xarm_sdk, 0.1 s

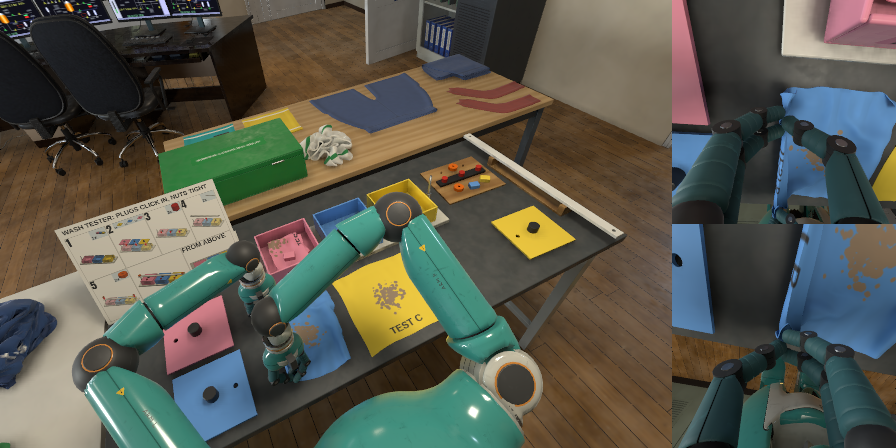R 331 96 56, -8 4 -100, 24 -97 -6, 0, tips 0 -6 144, 12 6 145, -12 3 144. L 525 99 57, 4 0 -100, 1 -100 0, 0, tips 0 6 143, 12 -7 145, -12 -6 145. Base. Camera -13 68 850, 66 -24 -71, -42 -90 -9
right.set_servo_cartesian([331.2, 96.4, 55.9, -176.8, 4.0, 14.4])
right.set_gripper_position(0)
right.move_thumb(0.0, -5.7, 143.6)
right.move_index(11.5, 6.3, 145.1)
right.move_middle(-11.5, 3.2, 144.4)
left.set_servo_cartesian([525.0, 98.9, 57.3, 180.0, -2.2, 0.7])
left.set_gripper_position(0)
left.move_thumb(0.0, 6.2, 143.3)
left.move_index(11.5, -6.8, 144.8)
left.move_middle(-11.5, -6.3, 144.9)
base.move(0.0, 0.0, 0.0)

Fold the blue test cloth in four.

right.set_servo_cartesian([330.9, 117.7, 40.8, -176.5, 3.9, 14.4])
right.move_thumb(0.0, 0.8, 140.5)
right.move_index(11.5, 0.3, 142.9)
right.move_middle(-11.5, 0.3, 143.3)
left.set_servo_cartesian([524.9, 120.3, 42.5, 180.0, -2.2, 0.7])
left.move_thumb(0.0, 0.9, 140.9)
left.move_index(11.5, -3.2, 143.6)
left.move_middle(-11.5, -1.8, 143.0)
base.move(0.3, 0.0, 0.0)
